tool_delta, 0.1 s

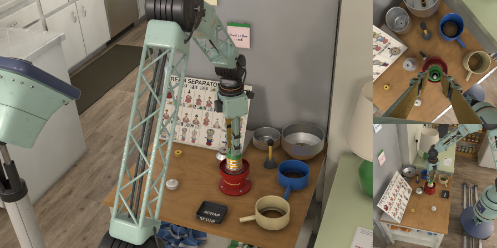R 91 1056 1469, 0 100 0, 25 0 -97, 42. Base. Camera 1992, -4 54 84, 100 8 0

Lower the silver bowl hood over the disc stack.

R499498475500500498540 B500500500
